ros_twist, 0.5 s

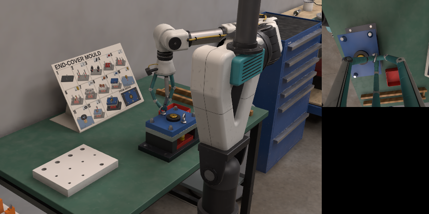R 446 -324 995, 0 0 -100, 76 -65 0, 0, tips 0 -6 197, 5 3 197, -3 6 197. Base. Camera -495 964 1735, 54 -73 -42, -80 -60 3

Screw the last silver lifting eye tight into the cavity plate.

twist: {linear: {x: 0.001, y: 0.001, z: -0.001}, angular: {x: 0.00, y: 0.01, z: -1.91}}
gripper: {position: 0.008}
thumb: {thumb_x: 0.000, thumb_y: 0.000, thumb_z: 0.000}
index: {index_x: 0.000, index_y: 0.000, index_z: 0.000}
middle: {middle_x: 0.000, middle_y: 0.000, middle_z: 0.000}
cmd_vel: {linear: {x: 0.000, y: 0.000}, angular: {z: 0.000}}
